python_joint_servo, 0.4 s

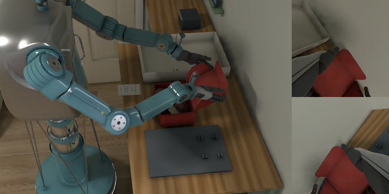R joints 44 12 -37 66 38 -33 109, 672 -44 991, 43 89 -15, 68 -42 -60, 30, tips 56 104 75, 28 144 96, 4 154 101. L joints 44 10 -39 65 31 -33 116, 671 24 990, 45 -88 -15, -67 -44 60, 30, tips 55 -104 74, 28 -144 96, 5 -153 102. Torso joints 391. Base. Camera 259 -1086 2049, 9 68 -73, 99 -12 1
right.servo_j([0.762, 0.202, -0.642, 1.147, 0.655, -0.576, 1.895])
right.gripper.move(0.030)
right.move_thumb(0.056, 0.104, 0.075)
right.move_index(0.028, 0.144, 0.096)
right.move_middle(0.004, 0.154, 0.101)
left.servo_j([0.772, 0.168, -0.683, 1.140, 0.543, -0.569, 2.024])
left.gripper.move(0.030)
left.move_thumb(0.055, -0.104, 0.074)
left.move_index(0.028, -0.144, 0.096)
left.move_middle(0.005, -0.153, 0.102)
torso.move(0.391)
base.move(0.000, 0.000, 0.000)

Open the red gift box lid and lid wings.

right.servo_j([0.786, 0.174, -0.667, 1.029, 0.748, -0.499, 1.811])
right.gripper.move(0.027)
right.move_index(0.026, 0.144, 0.097)
right.move_middle(0.002, 0.149, 0.107)
left.servo_j([0.795, 0.141, -0.707, 1.024, 0.629, -0.488, 1.956])
left.gripper.move(0.026)
left.move_thumb(0.055, -0.104, 0.075)
left.move_index(0.026, -0.143, 0.097)
left.move_middle(0.002, -0.148, 0.107)
